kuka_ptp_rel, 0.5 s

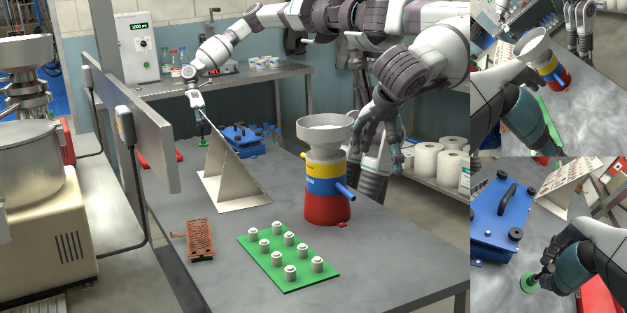R joints 74 90 -93 93 133 -55 -98, 444 -583 105, 1 1 -100, 25 97 1, 16, tips 21 36 153, 34 73 155, 9 72 154. L joints 114 93 -106 84 125 -96 -108, 425 682 305, 1 0 -100, 17 99 0, 119, tips 21 22 147, 30 -137 149, 5 -138 150. Torso joints 543. Base. Camera 1121 1533 716, -35 -88 -34, -91 40 -9

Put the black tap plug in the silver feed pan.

R: PTP_REL {A1 2.19, A2 3.77, A3 4.90, A4 3.94, A5 -2.64, A6 -5.15, A7 5.79}
R: GRIP(0.0)
R: SET_thumb({thumb_x 1.1, thumb_y 9.7, thumb_z -2.5})
R: SET_index({index_x -0.9, index_y -5.5, index_z -1.8})
R: SET_middle({middle_x 0.1, middle_y -6.2, middle_z -2.2})
